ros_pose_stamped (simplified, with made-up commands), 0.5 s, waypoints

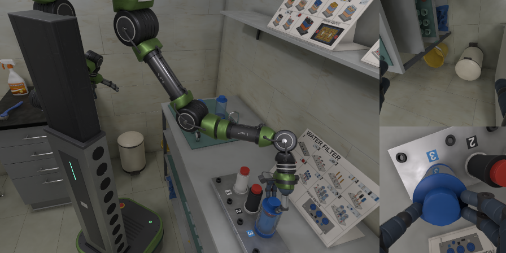R 32 -833 203, 2 4 -100, 84 54 4, 46, tips 0 -33 145, 12 30 146, -12 30 146. L 300 255 237, 41 -17 -90, -51 78 -37, 126, tips 0 75 145, 12 -74 147, -12 -74 147. Base. Camera -602 -806 883, 74 38 -56, 48 -88 4
right_pose: {position: {x: 0.0318, y: -0.8326, z: 0.2033}, orientation: {x: 0.481, y: 0.877, z: 0.021, w: 0.000}}
right_gripper: {position: 0.0458}
right_thumb: {thumb_x: 0.0000, thumb_y: -0.0329, thumb_z: 0.1451}
right_index: {index_x: 0.0115, index_y: 0.0301, index_z: 0.1462}
right_middle: {middle_x: -0.0115, middle_y: 0.0299, middle_z: 0.1463}
left_pose: {position: {x: 0.3004, y: 0.2547, z: 0.2366}, orientation: {x: -0.300, y: 0.927, z: -0.146, w: 0.171}}
left_gripper: {position: 0.1261}
left_thumb: {thumb_x: 0.0000, thumb_y: 0.0752, thumb_z: 0.1454}
left_index: {index_x: 0.0115, index_y: -0.0741, index_z: 0.1465}
left_middle: {middle_x: -0.0115, middle_y: -0.0741, middle_z: 0.1465}
base: {forward: 0.0000, left: 0.0000, turn_left: 0.000}

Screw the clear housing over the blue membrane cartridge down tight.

right_pose: {position: {x: 0.0294, y: -0.8328, z: 0.2034}, orientation: {x: 0.153, y: 0.988, z: 0.015, w: -0.005}}
right_gripper: {position: 0.0478}
right_thumb: {thumb_x: 0.0000, thumb_y: -0.0325, thumb_z: 0.1451}
right_index: {index_x: 0.0115, index_y: 0.0316, index_z: 0.1462}
right_middle: {middle_x: -0.0115, middle_y: 0.0314, middle_z: 0.1463}
left_pose: {position: {x: 0.3002, y: 0.2544, z: 0.2367}, orientation: {x: -0.300, y: 0.927, z: -0.146, w: 0.171}}
